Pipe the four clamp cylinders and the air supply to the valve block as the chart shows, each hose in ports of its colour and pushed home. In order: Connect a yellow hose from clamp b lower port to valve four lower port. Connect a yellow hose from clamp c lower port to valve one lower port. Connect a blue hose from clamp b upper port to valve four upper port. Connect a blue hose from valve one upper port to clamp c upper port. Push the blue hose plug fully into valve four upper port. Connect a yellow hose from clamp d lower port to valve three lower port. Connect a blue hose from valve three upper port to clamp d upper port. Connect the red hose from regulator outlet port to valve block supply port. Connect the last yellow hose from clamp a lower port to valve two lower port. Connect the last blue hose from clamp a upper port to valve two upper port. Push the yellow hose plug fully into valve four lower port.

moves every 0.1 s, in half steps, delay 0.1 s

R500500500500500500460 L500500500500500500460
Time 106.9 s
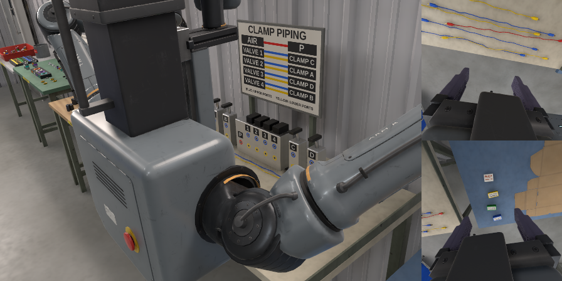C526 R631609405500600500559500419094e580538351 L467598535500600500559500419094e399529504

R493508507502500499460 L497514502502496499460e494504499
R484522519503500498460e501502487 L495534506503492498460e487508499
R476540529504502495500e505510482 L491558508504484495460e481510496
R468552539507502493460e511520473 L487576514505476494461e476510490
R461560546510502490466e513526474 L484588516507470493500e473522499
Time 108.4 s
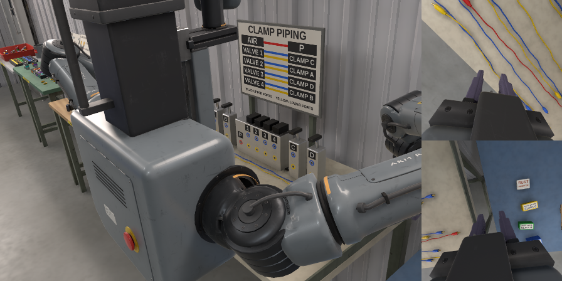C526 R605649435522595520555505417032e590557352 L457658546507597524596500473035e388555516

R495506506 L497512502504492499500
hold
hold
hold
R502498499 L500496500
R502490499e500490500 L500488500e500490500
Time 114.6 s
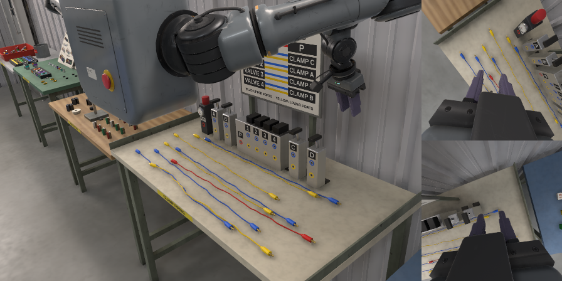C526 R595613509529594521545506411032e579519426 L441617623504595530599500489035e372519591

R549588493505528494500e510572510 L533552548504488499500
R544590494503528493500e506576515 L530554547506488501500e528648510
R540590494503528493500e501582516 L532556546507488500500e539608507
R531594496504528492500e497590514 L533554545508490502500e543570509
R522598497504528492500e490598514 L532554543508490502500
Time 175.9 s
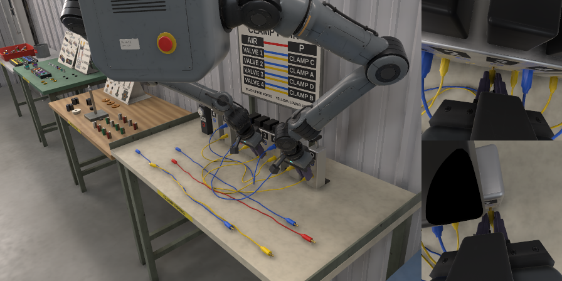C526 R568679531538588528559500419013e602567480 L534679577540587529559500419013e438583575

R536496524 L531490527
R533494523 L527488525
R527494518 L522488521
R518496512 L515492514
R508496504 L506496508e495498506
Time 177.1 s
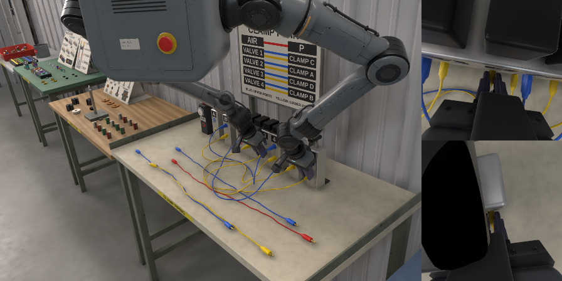C526 R570679532538588528559500420013e602567479 L536680578539587528559500419013e440583575

hold
R501498502
hold
R500492500502504499500 L496490498500498500500
R495482496502510499500 L485474496500492500500
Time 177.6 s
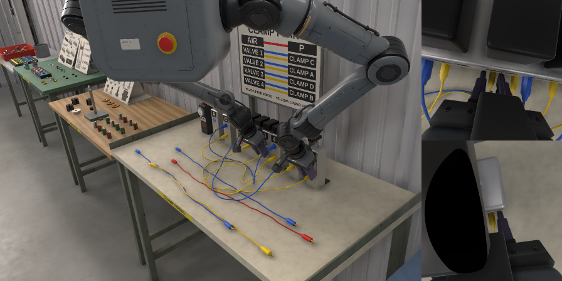C526 R570679532539588528559500419025e602567479 L536679579539587529559500420025e440583575

R486472487500518500500 L467458498500482500500
R478464479500528500500 L447448505500470500500
R477462474499532498500 L437450514500466500500
R479462473499532498500 L434458524500470500500e439506510
R481464472502530499500 L430464529500470500500e440506508
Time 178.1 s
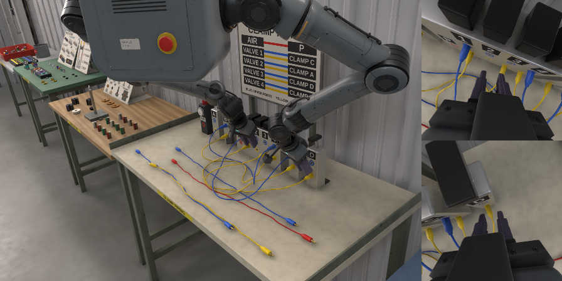C526 R566670528544588519539500408025e600570472 L524667581532587537576500435025e428584578

R479466466502532499500 L423470536500468500500e435510501
R477466460499534498500 L417476542501466502500
R474470452499536498500 L412480549501464502500
R473472450501536497500 L411486551500464500500
R472478449501536497500 L412490556500464500500e438508484
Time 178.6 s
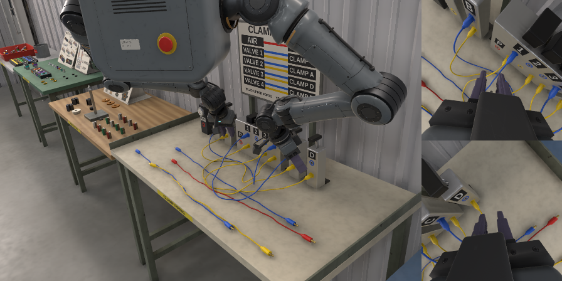C526 R560662518548588506512500401025e587580451 L504660590521587545591500458025e410587577

R470488446500536500500 L412494556501464502500
R471496444500536500500 L414500555503464501500
R475504442501536497500 L414506555500464500500
R475516442499536498500 L413510557500464500500
R475526447500536500500 L415516556501464502500e463498489
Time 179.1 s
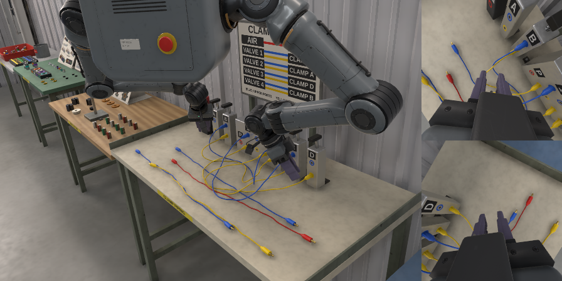C526 R552659501548587488474500403025e582581443 L478659607503587549600500495025e394589572

R478536450500536500500 L417522555501464502500e471492496
R482542459499536498500 L419528556500464500500e476494497
R486548466499536498500 L423540553500464500500
R488554472500536500500e465520488 L428548550500464500500
R492552481500536500500e462522490 L442556540502466499500
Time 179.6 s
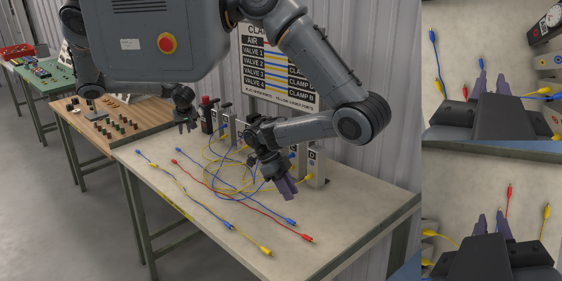C526 R547671489541587471443500418025e574585438 L455667622486587547596500529025e387589570

R492548488500534500500 L457560530503466501500
R494540492500532500500 L474554515501468502500
R499528496500528500500 L488542504500472500500
R499514498500518500500 L497524499500482500500
L500508500500494500500
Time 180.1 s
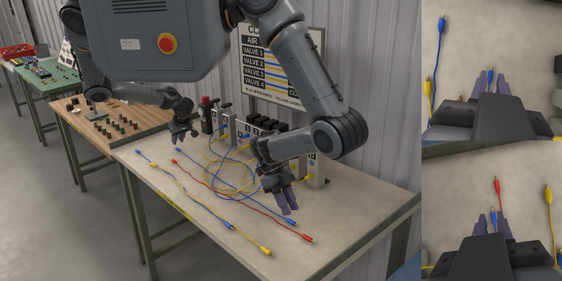C526 R545681486530586460421500439025e561591435 L446681628472587541583500556025e392591569

R500500500
hold
R500502500 L500502500
R500516500 L501516502
R502534499502500499500 L499534503500498500500
R502536499 L498536501
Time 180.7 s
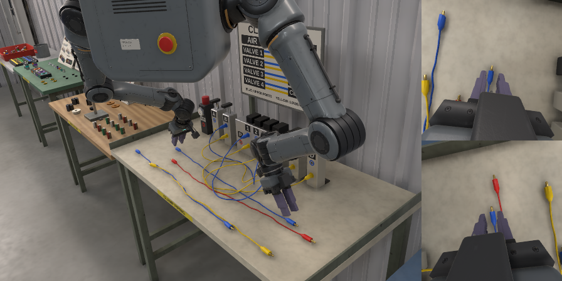C526 R545682486530586460420500440025e559592436 L446682628472587541583500556025e394592569

R500530500 L502530499
R498520501 L502520499
R501510502 L500510500
R501504502
L500502500
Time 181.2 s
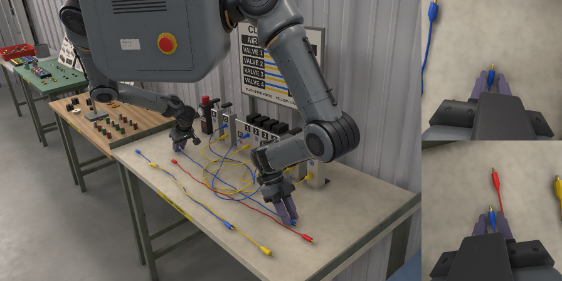C526 R545690486531587460420501440025e557594438 L447690628471587541582500557025e398592569

hold
R500500500500500500475 L500500500500500500475
hold
hold
hold
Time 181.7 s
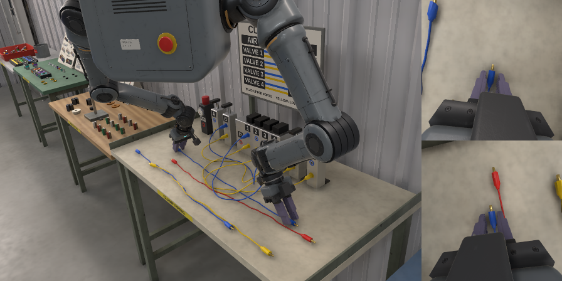C526 R546690486531587460420501440025e557594438 L447690628471587541582500557020e398592569

hold
hold
hold
hold
R500494500500498500500 L502490499500504500500
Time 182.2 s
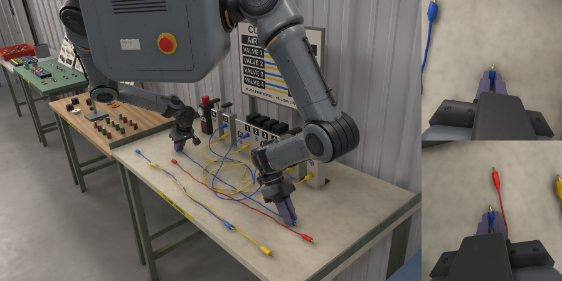C526 R546690486531587460420501440013e557594438 L447690628471587541582500557013e398592569

R500482500498492501500 L503470498500508500500
R501470502498482501500 L508452494500516500500e466484507
R503460505498472504500 L520438486500528500500e458480510
R506454508496466505500 L533430477500534500500e460482506
R505450511495464503500 L547432465500534500500e474490501
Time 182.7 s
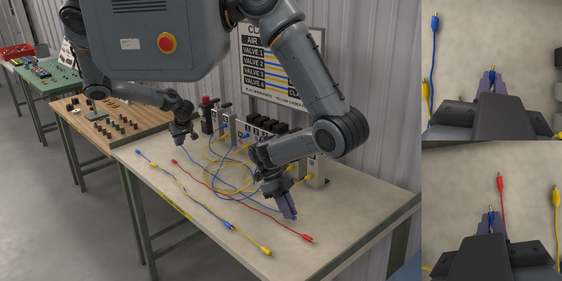C526 R546684487534587464429499430013e564591438 L449680626477586545589500546013e391589571

R507446514496464501500e554478521 L558438458500536500500e488496501
R509446520496464501500e548480520 L566448452500536500500e501500502
R510448525495464503500e537482518 L571456448500536500500e512502504
R509452528495464503500 L575464446500536500500e524502503
R514456534494466502500 L578470444498536501500e529504507
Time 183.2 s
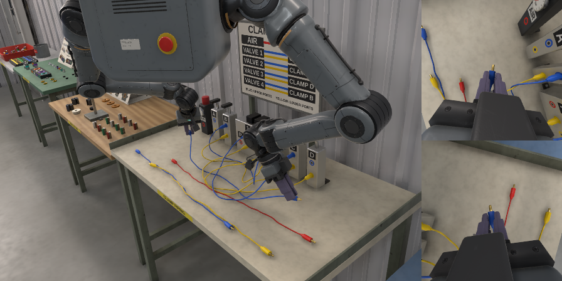C526 R548670492543586474457494410013e577585442 L465664614494586550599500513013e388588571

R514460539494464502500 L580476443500536500500
R515464546496464501500 L578482441500534500500
R517470549494464499500 L580486440500534500500
R519480552494464499500 L583490440499536498500
R519488555496464501500 L582494443499536498500e552492520
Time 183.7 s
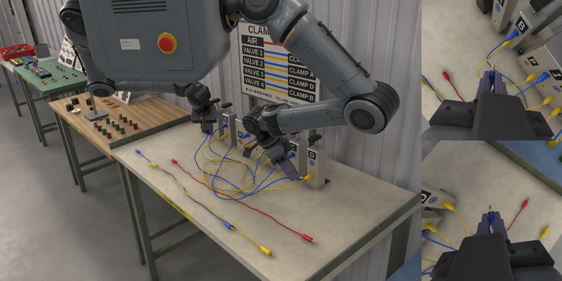C526 R552659503549586486490489401013e582583447 L487658598510586549598500479013e397589574

R520494554496464501500 L582498443498536501500e560490520
R522502553496466501500 L582502443500536500500e562490516
R525512553496466501500 L584508442500536500500e563488515
R524520549494464499500 L582514446500536500500e568488511
R522524543496462498500 L581518452499536498500e567484510
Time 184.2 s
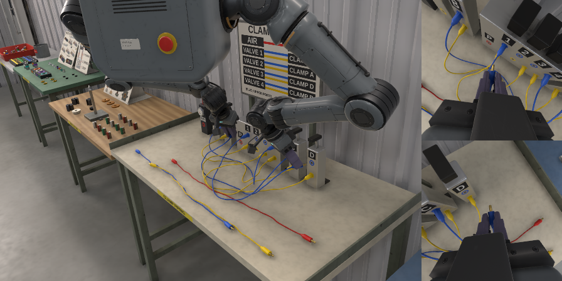C526 R558659518552586499524484404013e584583453 L510658583526586543585500447013e414586578

R521528537496464498500 L575526461499536498500e563482507
R515528529496466498500 L561530472498536501500e553480507
R508524519497468499500 L541530486498532501500e537482508
R507516510497476499500 L522524497499524498500
R504508502 L508512502499512498500
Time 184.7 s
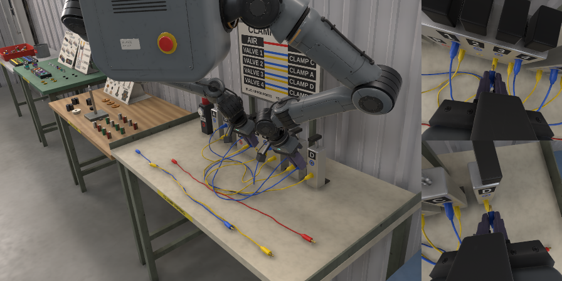C526 R562666527552584513554480418013e593579466 L528665573538587532563500422013e430582580

R498504497498498501500
hold
hold
hold
R514498510 L514498510
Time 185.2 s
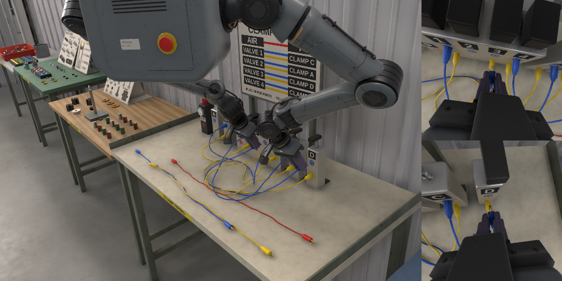C526 R563667527551585515558479421013e594577468 L529667573541587529559499419013e430581581

R525498519501500502500 L525498519503500501500
R528498520 L528498520
R522500514 L520498515
R520500515 L519498516
R528496520 L526494523501498497500
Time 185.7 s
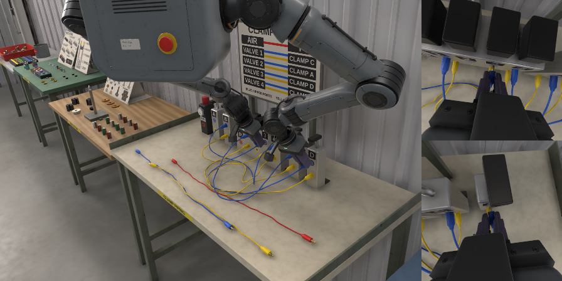C526 R567667531550585515558480421013e594577466 L534667577540587530559501419013e435580580

R532494522 L528490527
R535492522 L529486528
R534492521 L528486527
R527492518 L523488523
R517494510 L516492516e500492507
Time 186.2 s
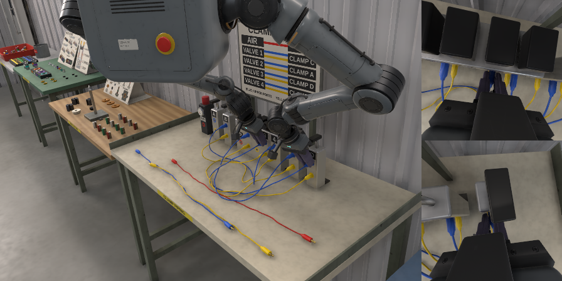C526 R570667532549586515559480422013e593578463 L536667579539588528559500419013e438580579

R508496504 L507496507
R505496504 L505496507
hold
hold
R506496505501500497515 L507496507502500499514
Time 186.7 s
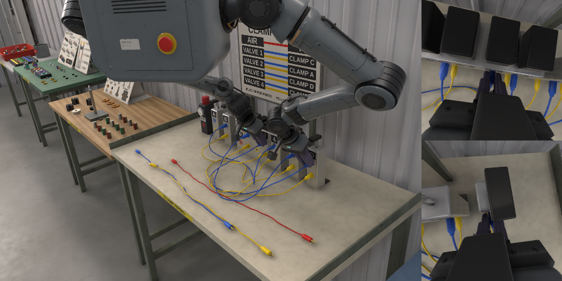C526 R570667532550585515558480421013e594577465 L536667578540587529559500419013e437580580

R506496505501500497512 L507496507502500499512
hold
hold
hold
hold
